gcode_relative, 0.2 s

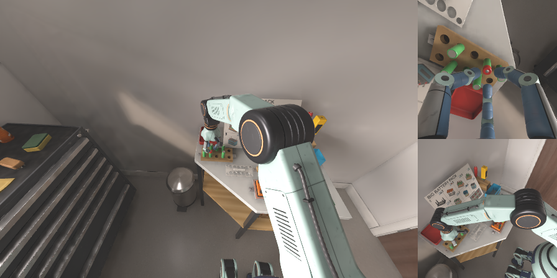R 545 238 101, 0 0 -100, 0 100 0, 27, tips 0 -21 146, 19 11 146, -19 11 146. Base. Camera 54 215 682, 69 5 -72, 7 -100 0

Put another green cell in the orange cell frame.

G91 G1 X0.9 Y0.2 Z-9.0 A0.0 B0.0 C0.0 S27.1
